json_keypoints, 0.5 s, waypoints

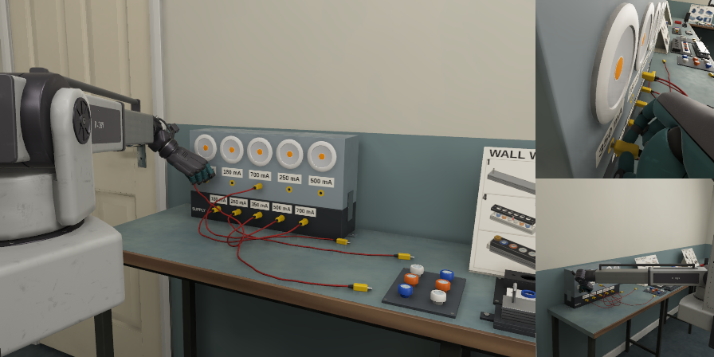R 790 376 937, 50 6 -86, 11 -99 0, 0, tips 14 37 103, 19 59 104, 7 33 71, -8 29 65, -17 31 57. Base. Camera -220 -567 1205, 81 56 -18, 57 -82 1
{"arm": {"points": [729.9, 368.6, 1040.9, 789.3, 385.5, 937.4, 791.4, 365.7, 937.3], "thumb": [14.3, 37.3, 103.0], "index": [18.9, 58.7, 103.8], "middle": [7.3, 32.7, 70.8], "ring": [-7.9, 29.1, 64.6], "little": [-17.1, 31.1, 57.0]}, "base": [0.0, 0.0, 0.000]}

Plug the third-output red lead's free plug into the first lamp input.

{"arm": {"points": [739.4, 372.0, 1037.5, 801.5, 387.8, 935.6, 803.1, 367.9, 935.4], "thumb": [21.6, 62.7, 83.8], "index": [24.9, 34.8, 82.6], "middle": [7.3, 32.7, 69.8], "ring": [-8.2, 28.4, 63.4], "little": [-16.3, 31.2, 58.3]}}
